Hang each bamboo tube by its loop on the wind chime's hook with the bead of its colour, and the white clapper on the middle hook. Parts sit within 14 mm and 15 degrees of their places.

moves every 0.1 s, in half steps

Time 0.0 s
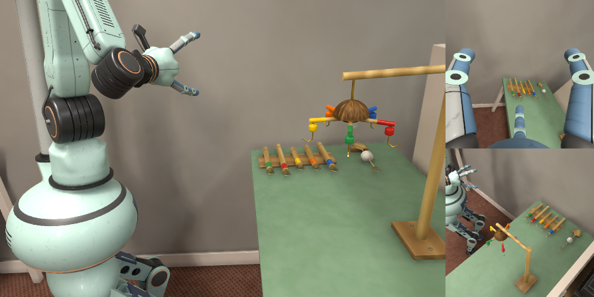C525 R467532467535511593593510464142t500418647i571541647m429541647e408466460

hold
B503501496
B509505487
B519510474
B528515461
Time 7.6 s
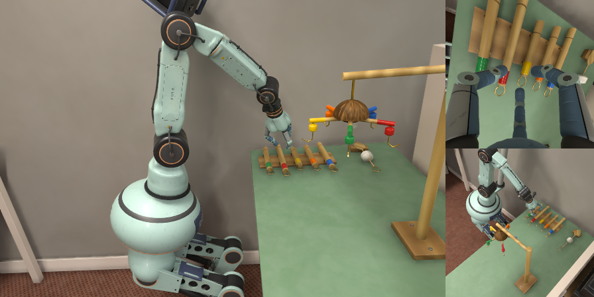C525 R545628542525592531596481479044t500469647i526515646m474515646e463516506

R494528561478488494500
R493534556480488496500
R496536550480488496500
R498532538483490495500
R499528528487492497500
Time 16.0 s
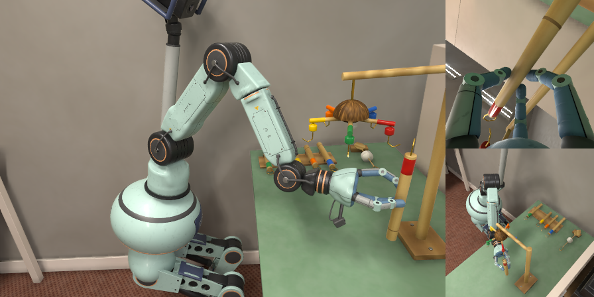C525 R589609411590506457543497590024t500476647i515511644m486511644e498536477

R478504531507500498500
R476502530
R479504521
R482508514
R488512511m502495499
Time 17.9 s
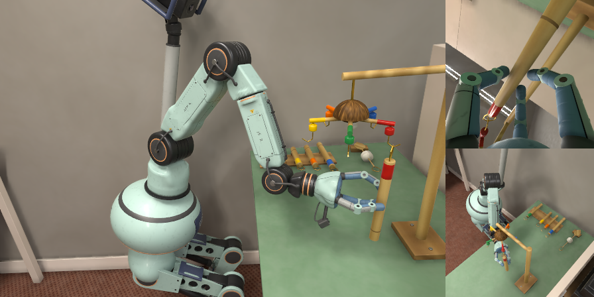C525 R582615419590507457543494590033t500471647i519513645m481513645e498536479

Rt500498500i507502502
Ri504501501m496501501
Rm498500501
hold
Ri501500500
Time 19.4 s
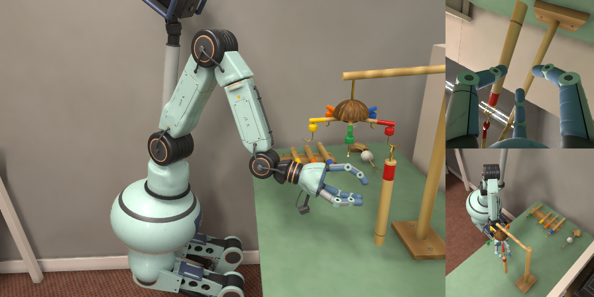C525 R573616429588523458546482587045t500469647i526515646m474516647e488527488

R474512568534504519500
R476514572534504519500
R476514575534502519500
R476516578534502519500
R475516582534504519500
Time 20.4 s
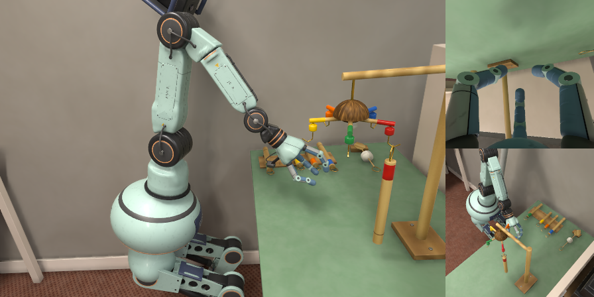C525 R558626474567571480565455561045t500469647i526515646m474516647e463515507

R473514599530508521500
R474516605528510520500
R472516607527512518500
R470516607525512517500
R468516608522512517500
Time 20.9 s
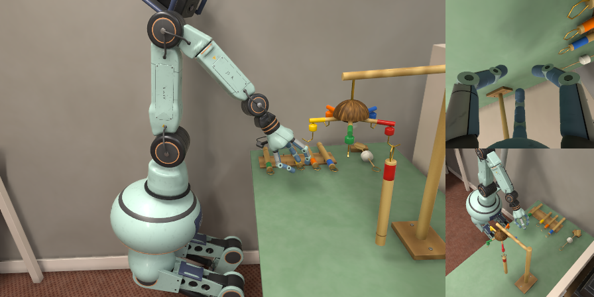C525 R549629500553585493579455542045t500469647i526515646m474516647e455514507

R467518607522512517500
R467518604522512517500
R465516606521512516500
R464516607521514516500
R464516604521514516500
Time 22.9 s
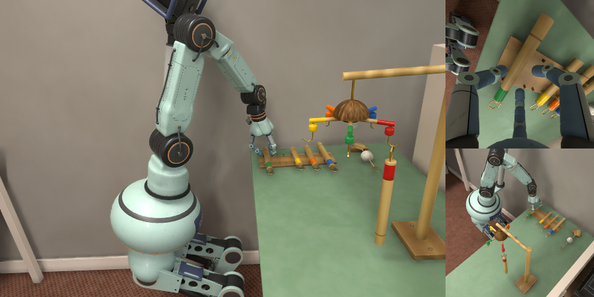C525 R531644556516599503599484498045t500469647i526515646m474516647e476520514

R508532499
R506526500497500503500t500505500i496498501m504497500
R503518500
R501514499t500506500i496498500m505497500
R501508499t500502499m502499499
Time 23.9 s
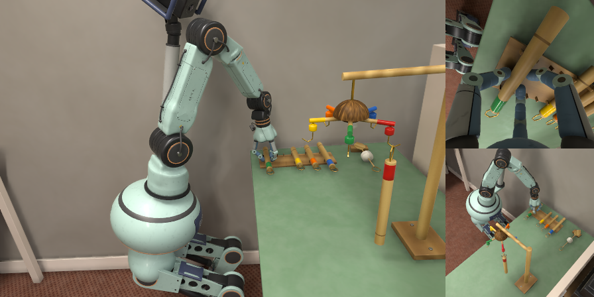C525 R532651556512599500599488498026t500476646i516511645m484511645e483523519

hold
Ri499495499m501495499
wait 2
R500496500
R500488500
R500474500t500509497i499495499m501495499
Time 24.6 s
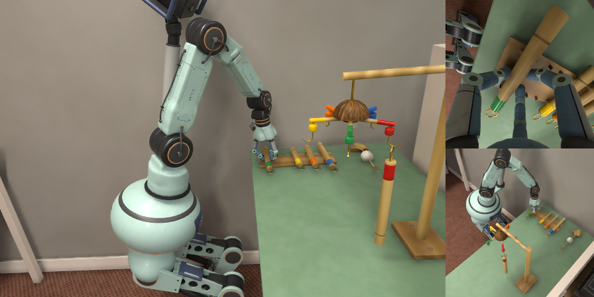C525 R532650556512599500599488498026t500476646i516510645m484510645e482523518

R500460500
R500450500
R500446500
R500466500t500508497i500495499m500494499
R500488500
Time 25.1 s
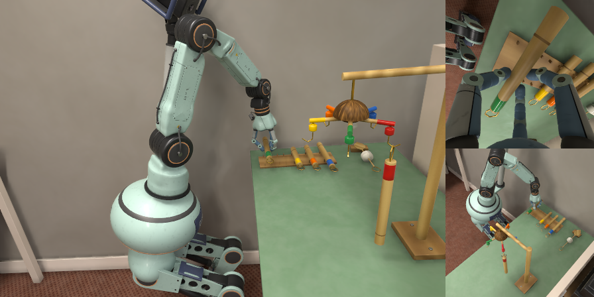C525 R532639556512599500599488498026t500476646i517511645m483510645e475519514

hold
hold
R500496484496500499500
R501490469493500499500
R501486448489502498500
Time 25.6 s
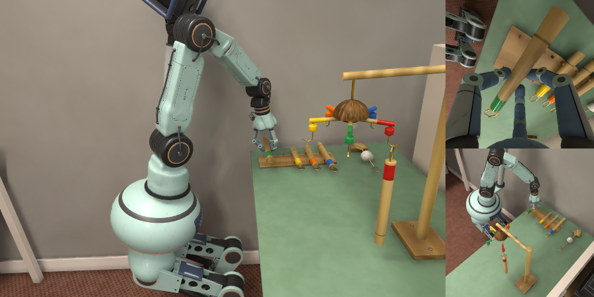C525 R532638552513599497599487498026t500476646i517511645m483510645e474519512

R501484429484502497500
R501480415480502498500
R501478402477502499500
R505478398474502499500
R507480396473502497500i501494499
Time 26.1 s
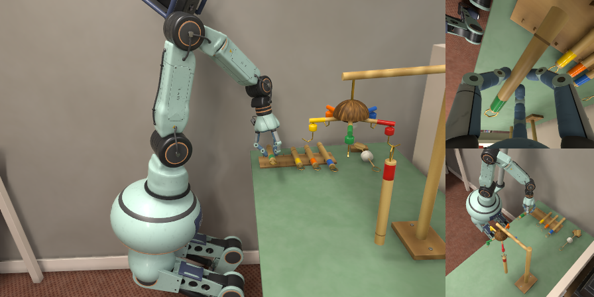C525 R533633528514597479599485499026t500476646i517511645m483510645e467516507

R508482398472502499500
R509482396469504499500
R512484396469504499500
R515486396469504499500
R515486398470504500500
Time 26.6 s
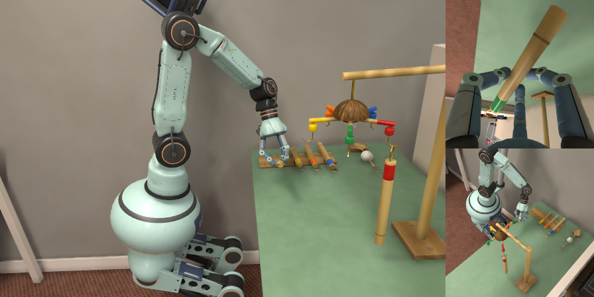C525 R536628500515588455599484501026t500476646i517510645m483510645e465516506

R515484398470502500500
R515484396469502499500
R514484397469504499500
R515484398469504502500
R515484396469502502500
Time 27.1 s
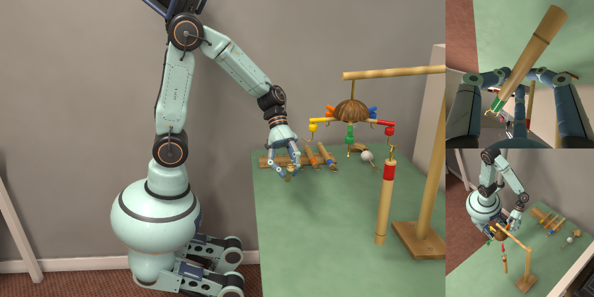C525 R540623472512573433599485502026t500476646i517510645m484510645e470517507

R513484394469502499500
R514482397469502499500
R516482397469502502500
R516480397469502502500
R515480396470502500500
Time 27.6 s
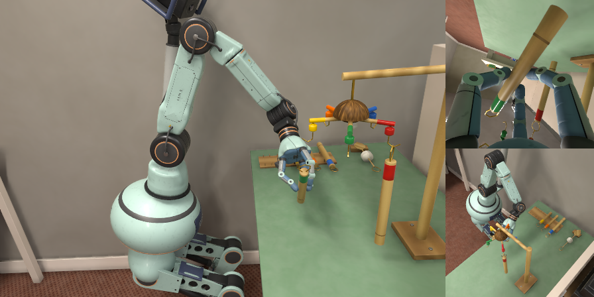C525 R544617443510552415599487504026t500476646i517510645m484510645e479521505

R516480397470502500500
R519480400469502502500
R521478398469502502500
R524476401469502502500
R528474405466500502500
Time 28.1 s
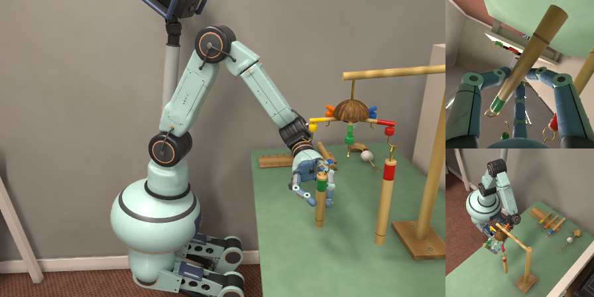C525 R549610415507528404599489505026t500476646i517510645m484510645e492527497

R535474419468498503500
R536476438472498502500
R532482458479498503500
R523488475485498502500
R512494489
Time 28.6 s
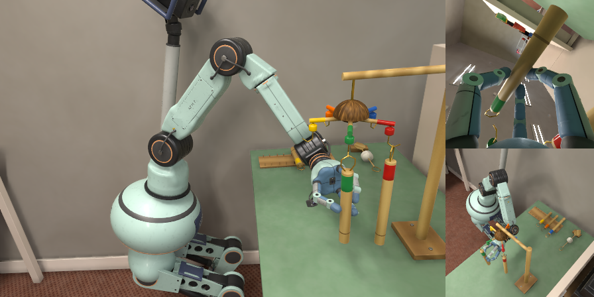C525 R557604400508506400599493508026t500476646i517510645m484510645e501535490

R503498497
hold
R500500500
R503500503
R505500518
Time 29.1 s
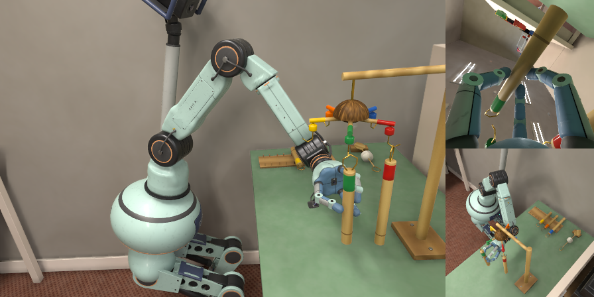C525 R558604400508505400599493508026t500476646i517510645m484510645e502536489

R509502535500500497500
R511502536
R510502531
R508506521
R506512514
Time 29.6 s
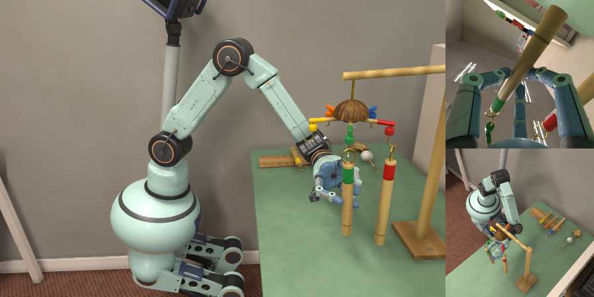C525 R560604408509504400599492508026t500476646i517510645m484510645e503536492

R503518508
R500520506
R500518503
R501512501
R501506501
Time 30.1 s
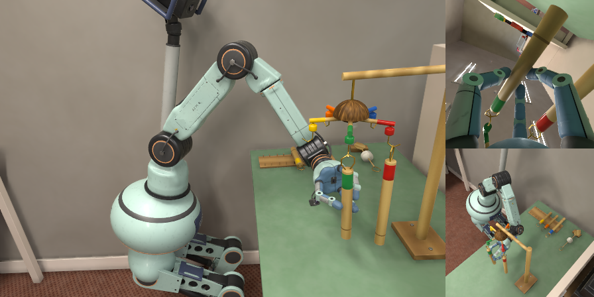C525 R561609409508504400599492508026t500476646i517510645m484510645e505538492

hold
hold
hold
Rt500505499i500498500m500497500
Rt500501500i500500501m501500500
Rt500498500i502501500m498501500
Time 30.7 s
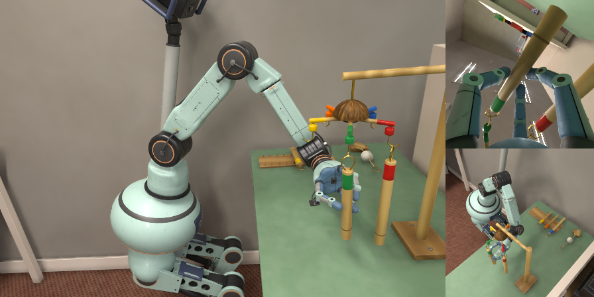C525 R561609410508504400599492508027t500475647i517511646m484511645e505538492

Rt500496500i504502500m496502500
Rt500494499i508504500m491504500
Rt500495500i508504501m492504501
Rt500498500m494503501
hold
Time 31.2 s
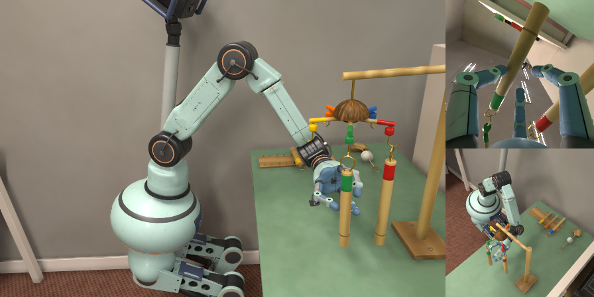C525 R561609410508504400599492508044t500468647i525515646m475515646e505538492

hold
hold
R499500510t500495500i505503500m495503500
R498500520501500499500
R499500534505500497500
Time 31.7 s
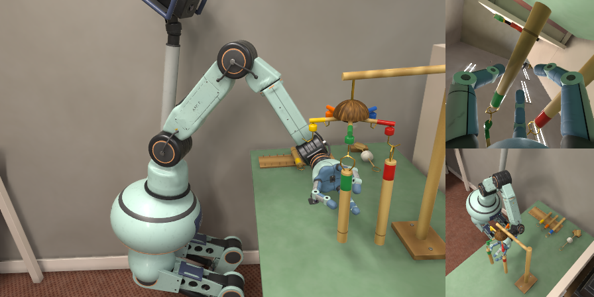C525 R561609412509505401599491508054t500464647i530517646m470518646e505538493

R503500542508504494500t500499500
R511502557515506489500
R520506568522510485500
R527510578526510483500
R533514583530510481500
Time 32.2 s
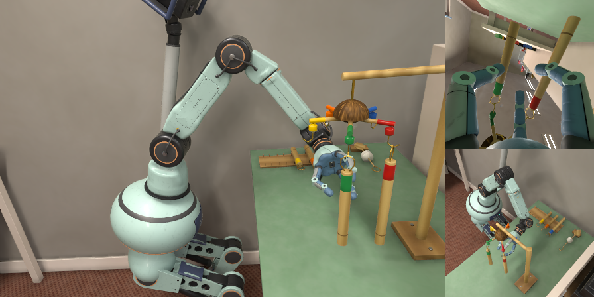C525 R565611430503523403598478498055t500464647i531518646m469518646e503535500

R538516587530512481500
R539516588530512481500
R541518587533510481500
R540518584533510481500
R542516585530512481500
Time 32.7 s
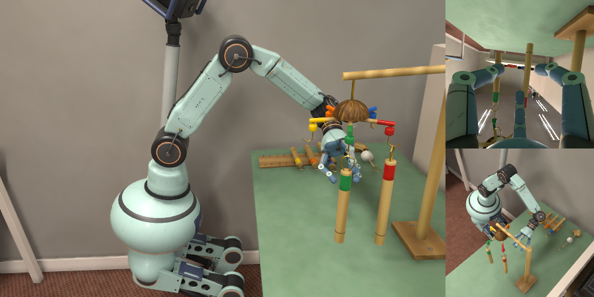C525 R576617455500550413591464480055t500464647i531518646m469518646e504536507

R543516587530512481500
R542516585532510483500
R542518585533510481500
R545518585533510481500
R545516585533510481500
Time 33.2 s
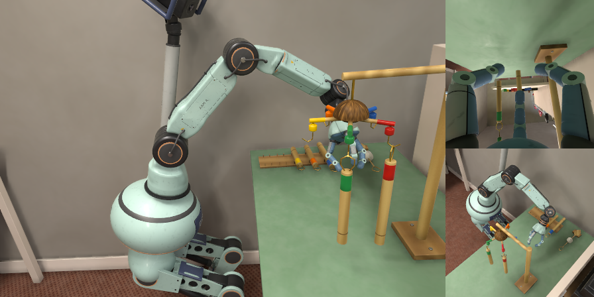C525 R587622479502573431581459459055t500464647i531518646m469518646e508539512

R545516585532510483500
R543516584532512483500
R545518588533512481500
R545518585532510483500
R546516584532510483500
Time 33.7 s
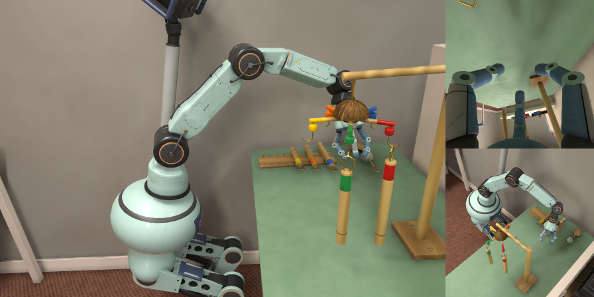C525 R599627503509589455569461439055t500464647i531518646m469518646e512544516

R546516584532512483500
R545518582532512483500
R545518582533512481500
R544516579533512481500
R546516578533512484500
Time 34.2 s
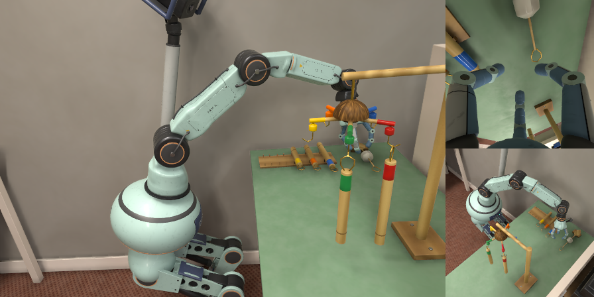C525 R612632527520596481555472421055t500464647i531518646m469518646e517550519

R544520574533510484500
R542520567532510483500
R534516552529510486500
R528516541525510487500
R521514524518508492500
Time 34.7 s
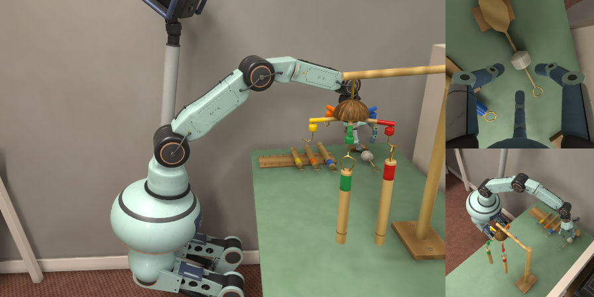C525 R622637543532595503544488411055t500464647i531518646m469518646e520555521

R512508513512506495500
R506504505
hold
hold
hold
R506516500496502499500
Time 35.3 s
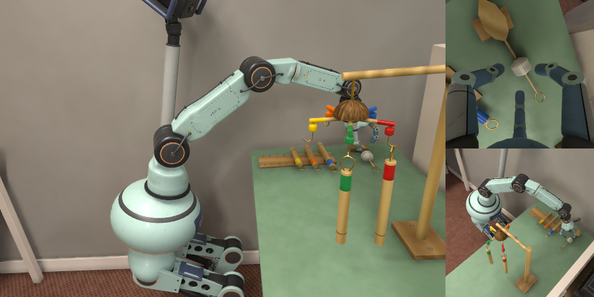C525 R623638544533594506543491410055t500464647i531518646m469518646e521556521

R511532502490504499500
R514540502487504499500
R514540502487504499500
R513536501
R511530499t500505500i496498500m503498500
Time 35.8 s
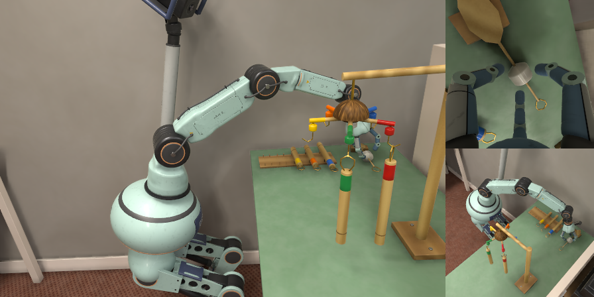C525 R626647545533594496540482410055t500464647i531518646m469518646e525564525

R508522497
R506516500t500505500m508495500
R503510500t500505500i497498500m503498500
R501506499t500505500i497498500m503498500
R501504499t500505500i497498500m503498500
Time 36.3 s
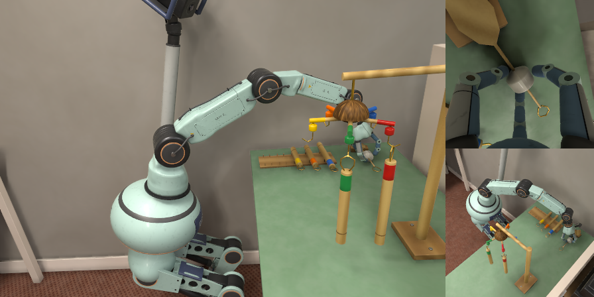C525 R628651544534594496540482410042t500472647i526515646m475515646e526567525

Rt500504500i497498500
Ri496498500m504498500
Rt500502499i497498499m503498499
Rt500506497i493496497m507496497
Rt500508497i491494496m509494496
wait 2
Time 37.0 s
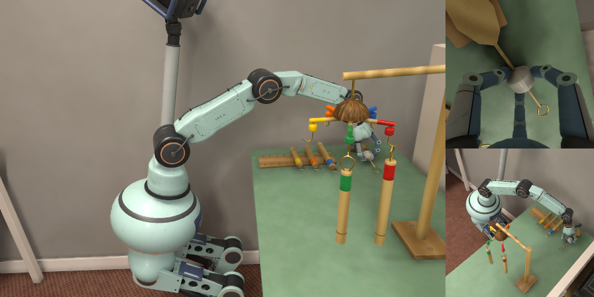C525 R628651544534594496540482410036t500475646i524514646m477513646e526567525

R500494500
R500486500
R500472500m509495497
R500460500
R500448500
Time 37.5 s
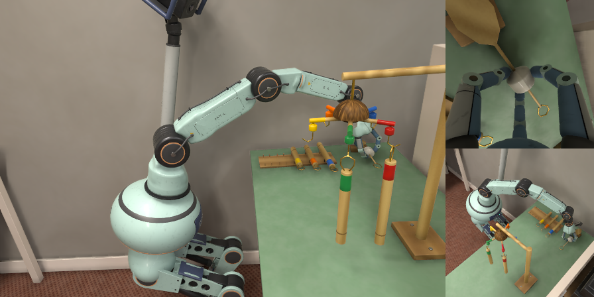C525 R628646544534594496540482410036t500475646i524514646m477513646e526565525

R500446500
R499466501
hold
hold
hold
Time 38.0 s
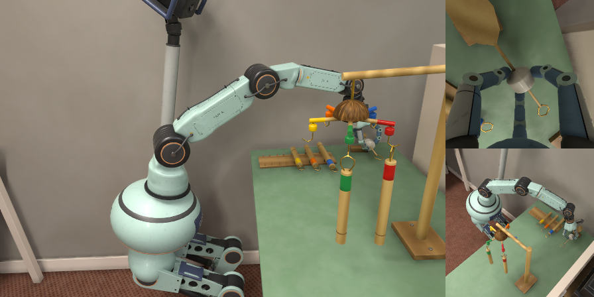C525 R628638544534594496540482410036t500475646i524514646m477513646e524563524

R495494488496502502500
R486490474493504505500
R473484458488506508500
R463482443484508509500
R456478429479510511500
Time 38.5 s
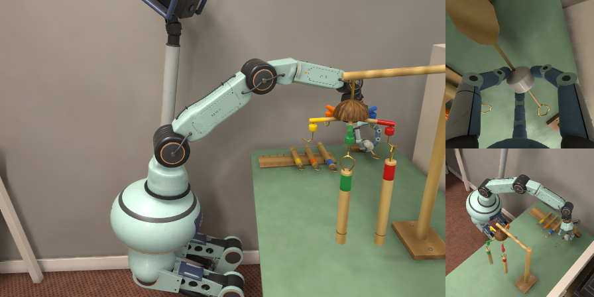C525 R621635533528595485536475410036t500475646i524514646m477513646e522558523

R450480421474512514500
R448480417473514516500
R448482417471514514500
R447482418472512513500
R447484418472514513500
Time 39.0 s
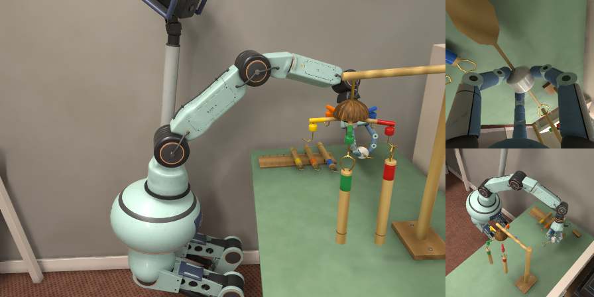C525 R607629510513590459530457415036t500475646i524514646m477513646e517550519

R447484415471514514500
R447486415470514516500
R445484414471514514500
R444486416471514514500
R445486417471514514500
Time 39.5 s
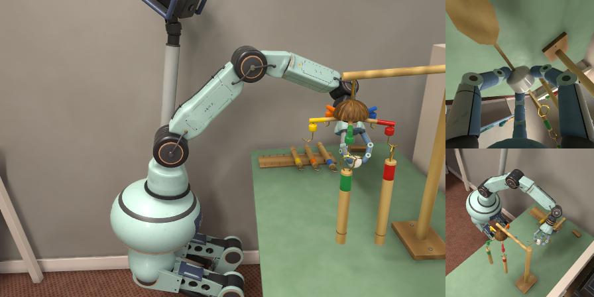C525 R592625487496577437526440425036t500475646i524514646m477513646e514546515

R448486417471514514500
R448486417471514514500
R447486415470514516500
R447486415470514516500
R448484414468514515500
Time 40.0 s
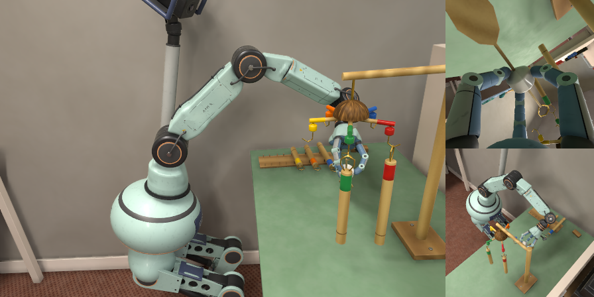C525 R577620463478556420527425440036t500475646i524513646m477513646e514545510

R448482414470512513500
R448482417471512514500i491496497
R450480415468514515500
R455476415467514516500
R461470420468512517500
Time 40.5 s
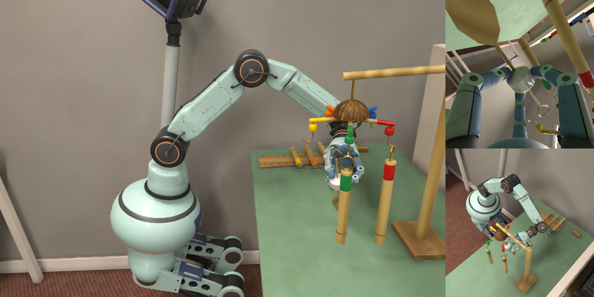C525 R563613440462527412532414460036t500475646i524514646m477513646e515547503

R469464424470512516500
R479464439472510513500
R488464450475508513500
R495470466482506511500
R499480480489504506500
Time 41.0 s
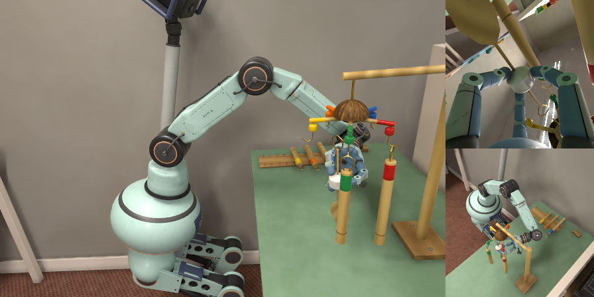C525 R559603426453504412539411475036t500475646i524514646m477513646e518551496

R499490492495500503500
hold
hold
R500500500
R501500501
R512502511499500501500
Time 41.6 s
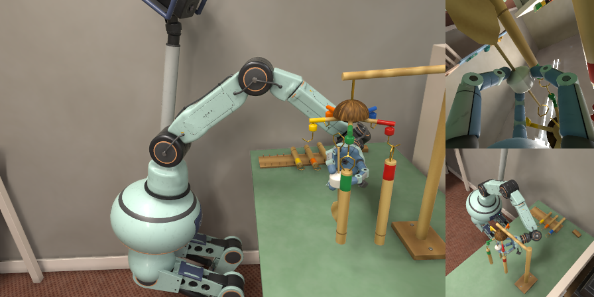C525 R560602426453502412540411477036t500475646i524514646m477513646e518552495

R524506518500500503500
R528506520
R524504516
R518506513
R513512509
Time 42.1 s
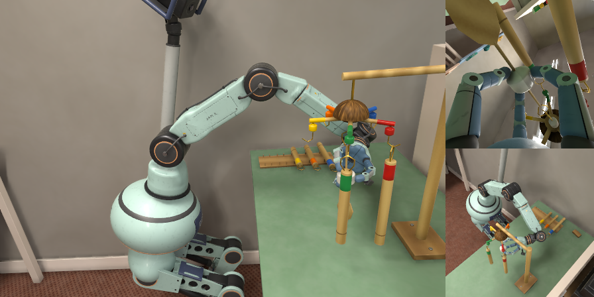C525 R566604430453502412541412477036t500475646i524514646m477513646e522557497

R509518505
R506520502
R503516503
R501512501
hold
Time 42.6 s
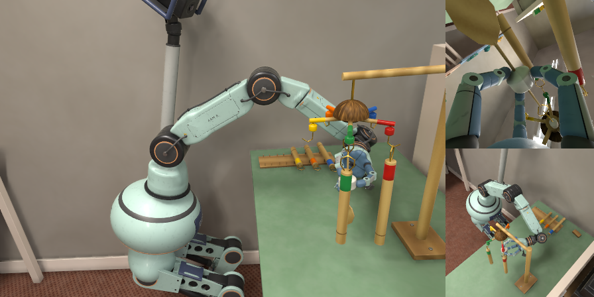C525 R567608431453502412541412477036t500476646i524514646m477513646e524560497

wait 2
Rt500503499i496497498m505497498
Rt500501500i499500500m501500500
Rt500498500i502501500m498501500
Rt500496500i503502500m496502500
Rt500489500i508504500m492504500
hold
Rt500494500i503502500m496502500
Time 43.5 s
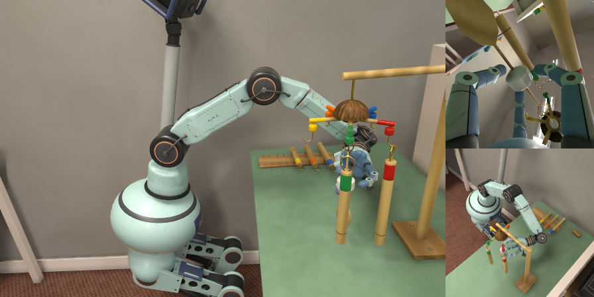C525 R567608431453502412541412477053t500466647i531518646m470517647e524560497

hold
hold
Ri500499500
hold
hold
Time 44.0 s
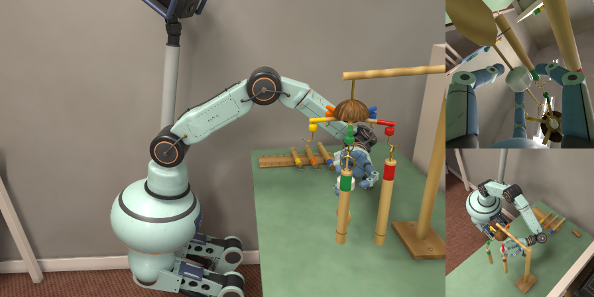C525 R567608431453502412541412477056t500464647i531518646m469518647e524560497

R503500508
R508500518
R514502529503498500500
R518502540508496497500
R517504553515494492500
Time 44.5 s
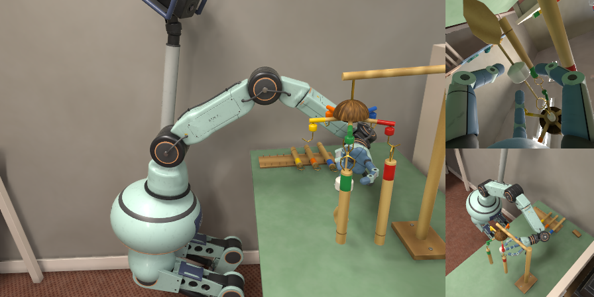C525 R570609437455505411540412475056t500464647i531518646m469518647e524560500

R517506563522490490500t500505500i496498500m504498500
R516512576529488488500
R515514580532488488500t500501500i499500500m502499500
R514516584532488488500t500504499i494497499m506496499
R512518586532488488500t500501500i500500501m501500500
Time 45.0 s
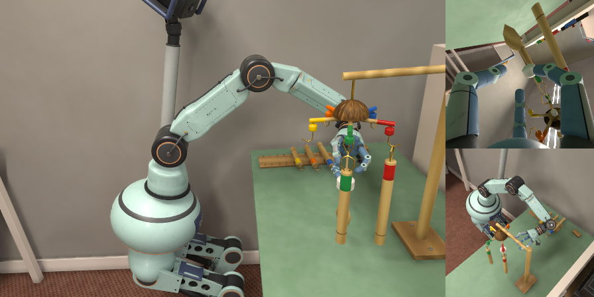C525 R574613457466531411535417457047t500468646i528516646m473516647e519551509

R511520584532488488500t500504499i496498499m504498499
R509520586533488487500t500499500i501500500m498501500
R511520587533488487500
R511520584532488488500
R509520586532488488500
